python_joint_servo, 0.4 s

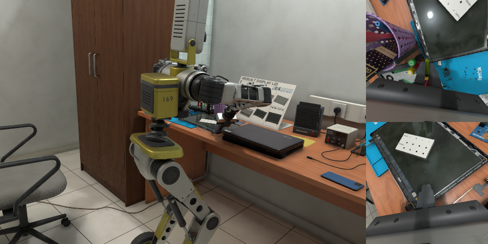R joints 82 -3 -112 77 -98 28 7, 427 200 772, 13 63 -77, 98 -21 -1, 0. L joints 91 65 -96 63 -85 76 70, 511 505 865, 15 -3 -99, -94 31 -15, 10. Torso joints 341. Base. Camera -632 -1185 1320, 48 83 -29, 87 -49 4
right.servo_j([1.425, -0.047, -1.952, 1.336, -1.702, 0.484, 0.119])
right.gripper.move(0.000)
left.servo_j([1.583, 1.134, -1.681, 1.105, -1.483, 1.335, 1.219])
left.gripper.move(0.010)
torso.move(0.341)
base.move(0.000, 0.000, 0.000)

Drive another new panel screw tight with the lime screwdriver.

right.servo_j([1.427, -0.050, -1.957, 1.332, -1.693, 0.485, 0.116])
left.servo_j([1.598, 1.133, -1.710, 1.108, -1.477, 1.330, 0.245])
left.gripper.move(0.000)
torso.move(0.340)
